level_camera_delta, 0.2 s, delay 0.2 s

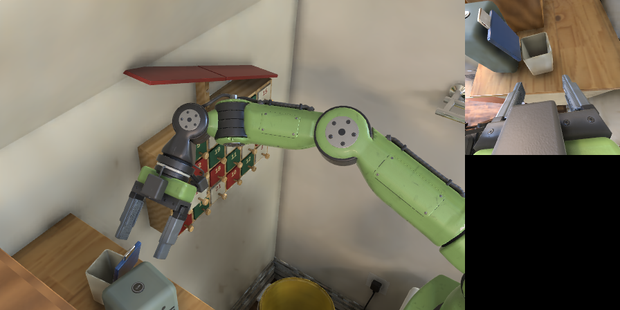R -155 649 539, -39 65 -66, -86 1 52, 74. Camera 1846, 0 64 77, 100 0 0

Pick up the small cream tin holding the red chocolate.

R497498493500493502503
